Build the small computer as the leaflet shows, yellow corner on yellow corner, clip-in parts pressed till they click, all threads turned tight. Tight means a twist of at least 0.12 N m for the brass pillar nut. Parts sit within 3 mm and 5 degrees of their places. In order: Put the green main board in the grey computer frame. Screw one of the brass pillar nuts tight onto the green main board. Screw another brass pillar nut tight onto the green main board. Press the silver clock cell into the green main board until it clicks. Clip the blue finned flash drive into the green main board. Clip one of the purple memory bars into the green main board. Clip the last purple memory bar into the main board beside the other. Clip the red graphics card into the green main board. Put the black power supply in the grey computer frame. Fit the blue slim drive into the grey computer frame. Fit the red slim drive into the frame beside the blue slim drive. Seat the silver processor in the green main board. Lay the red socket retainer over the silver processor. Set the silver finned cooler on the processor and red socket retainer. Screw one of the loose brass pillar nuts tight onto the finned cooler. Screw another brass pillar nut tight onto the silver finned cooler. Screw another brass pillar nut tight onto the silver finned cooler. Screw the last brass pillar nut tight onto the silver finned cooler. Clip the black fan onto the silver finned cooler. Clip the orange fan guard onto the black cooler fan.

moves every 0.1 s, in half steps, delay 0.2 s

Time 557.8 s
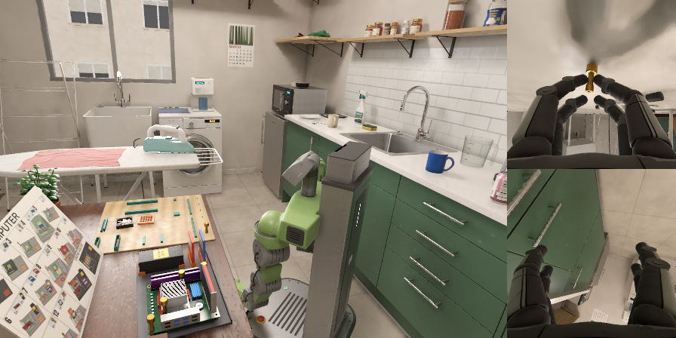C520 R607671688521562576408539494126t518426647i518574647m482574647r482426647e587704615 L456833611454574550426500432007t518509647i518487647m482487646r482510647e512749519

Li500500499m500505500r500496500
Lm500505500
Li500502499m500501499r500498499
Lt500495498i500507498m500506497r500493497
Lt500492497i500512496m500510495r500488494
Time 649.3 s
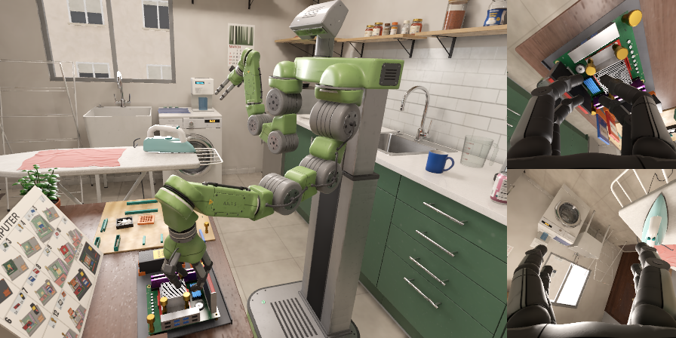C520 R469536661456562565445539426126t518426647i518574647m482574647r482426647e512570599 L463625404500598519401497515024t519520647i518480647m482480646r482520646e521582440

L485476573502416501500
L485484573502414501500
L488490572502414501500
Re499500502 L490494573503414499500e536496550
L492496572504414500500e533508547
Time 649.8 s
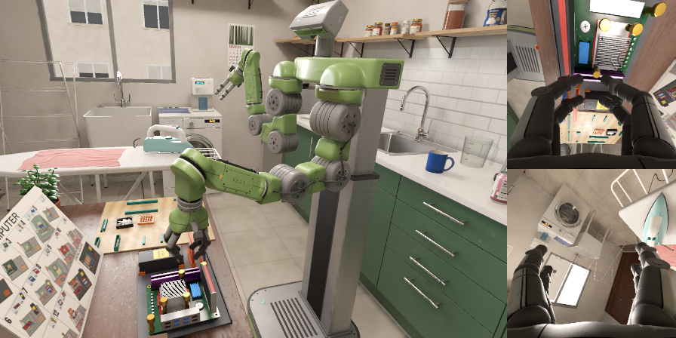C520 R469537661456562565445539426126t518426647i518574647m482574647r482426647e512570599 L458619422486598514416496445024t519520647i518480647m482480646r482520646e529582452

Re500500500 L492498572504414502500e526524543
Re502500496 L494502573502414501500e521534539
L494498573502414501500e518520537
L499500572504414502500e515514534
L500500573504414500500e510512531
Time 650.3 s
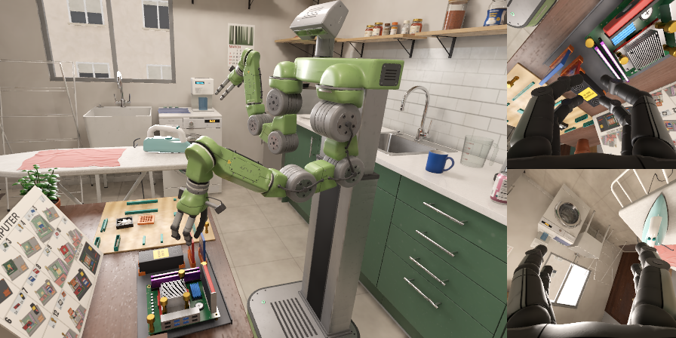C520 R469536661456562565445539426126t518426647i518574647m482574647r482426647e512570599 L455618441479598501479496402024t519520647i518480647m482480646r482520646e536587464

L501498572504414500500e506504529
L503500572504414500500e500500527
L506500571502414501500e496496527
L506502571502414501500e491492524
L508502572504414502500e484488524
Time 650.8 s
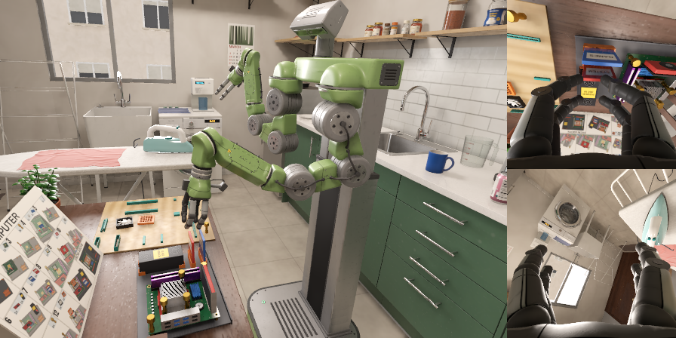C520 R469537661456562565445539426126t518426647i518574647m482574647r482426647e512570599 L456619459483598488553499415024t519520647i518480647m482480646r482520646e537588471

L510504571504414500500e481486522
L513506570504414500500
L513510570504414502500e483478523
L516514569504412502500
L516518568504414502500e481484522
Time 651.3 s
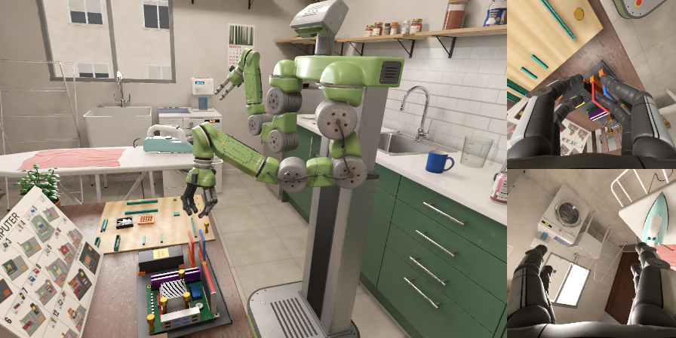C520 R469537661456562565445539426126t518426647i518574647m482574647r482426647e512570599 L458620478495598481597500475024t519520647i518480647m482480646r482520646e534583477

L517528566504416500500e484492519
L517540561504424500500
L512544539504448502500
L507544517502476501500
L505530504502492501500
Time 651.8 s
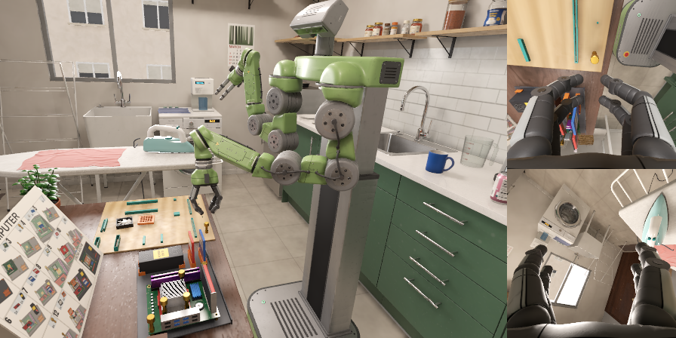C520 R469537661456562565445539426126t518426647i518574647m482574647r482426647e512570599 L462629494507598483591500541024t519520647i518480647m482480646r482520646e530581482

hold
hold
hold
hold
L505508498500488500500
L507518499500474500500
